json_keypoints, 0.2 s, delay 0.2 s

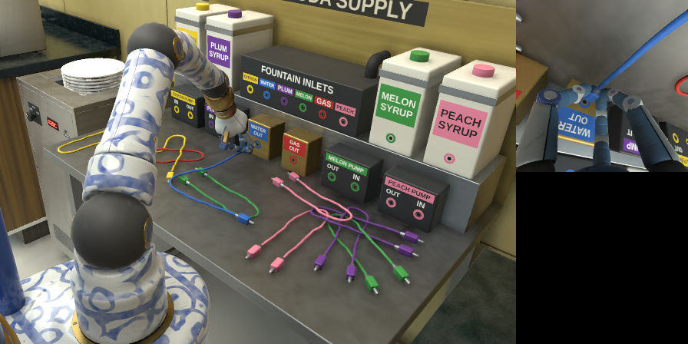R 662 314 52, 48 6 -88, -4 100 4, 9, tips 0 -26 146, 4 2 147, -6 2 147. Base. Camera -216 -509 648, 66 57 -49, 67 -74 4
{"arm": {"points": [604.5, 307.0, 157.5, 662.5, 299.4, 51.8, 661.5, 327.9, 53.0], "thumb": [0.0, -26.2, 146.0], "index": [4.4, 1.8, 146.8], "middle": [-5.6, 1.7, 147.1]}, "base": [0.0, 0.0, 0.000]}

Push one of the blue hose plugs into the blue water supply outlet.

{"arm": {"points": [620.9, 307.3, 157.8, 679.3, 293.4, 51.8, 677.6, 335.2, 53.7], "thumb": [0.0, -6.9, 137.8], "index": [-21.6, -12.4, 125.7], "middle": [21.8, -12.5, 125.7]}, "base": [-0.1, -0.1, 0.000]}
